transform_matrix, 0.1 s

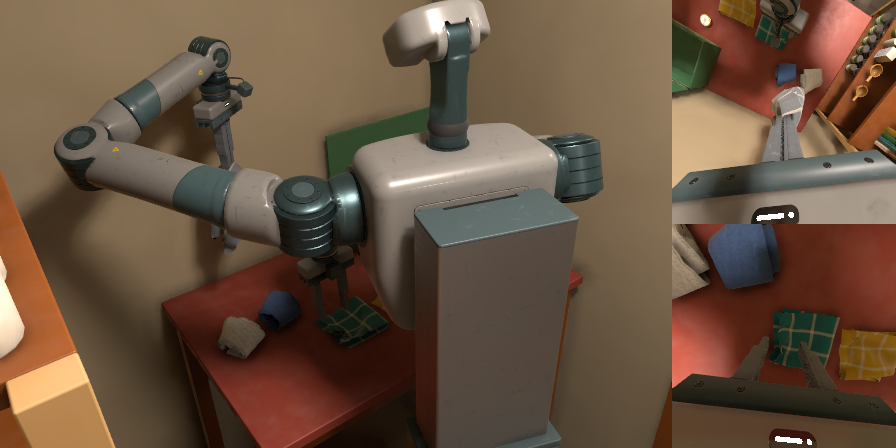R 369 158 68, 2 -5 -100, 35 -94 6, 56. L 532 346 422, 3 1 -100, -82 57 -2, 2. Base. Camera -766 358 980, 85 -17 -50, -24 -97 -7
right matrix: 0.938 0.346 0.017 0.369 0.346 -0.937 -0.055 0.158 -0.003 0.057 -0.998 0.068; gripper: 0.056
left matrix: -0.570 -0.821 0.034 0.532 -0.821 0.571 0.009 0.346 -0.027 -0.023 -0.999 0.422; gripper: 0.002
base: 0.000 0.000 0.000

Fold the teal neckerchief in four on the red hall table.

right matrix: 0.938 0.346 0.016 0.369 0.346 -0.937 -0.047 0.159 -0.001 0.050 -0.999 0.042
left gripper: 0.006
base: 0.000 0.000 0.001
